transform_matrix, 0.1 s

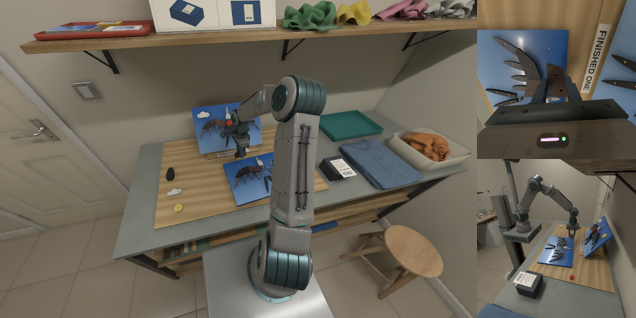R 584 -31 941, 0 0 -100, 99 16 0, 34. Base. Head -14 47. Camera 1 130 1543, 66 -17 -73, -25 -97 0
matrix: -0.161 0.987 -0.003 0.584 0.987 0.161 -0.001 -0.031 0.000 -0.003 -1.000 0.941; gripper: 0.034
base: 0.000 0.000 0.000
head: -0.253 0.821

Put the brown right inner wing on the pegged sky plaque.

matrix: -0.267 0.964 -0.007 0.558 0.964 0.267 0.001 -0.094 0.003 -0.006 -1.000 0.938; gripper: 0.022
head: -0.252 0.822
